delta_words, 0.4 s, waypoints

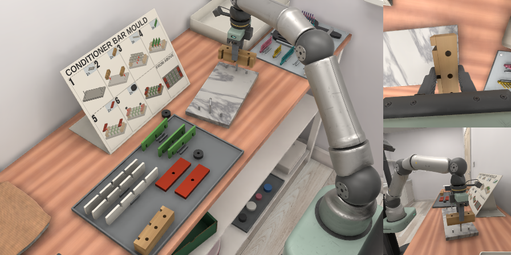R 161 957 1277, 0 100 0, 42 0 91, 37. Camera 1062, 0 72 69, 100 0 0

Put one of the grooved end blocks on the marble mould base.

R down 10 close 37
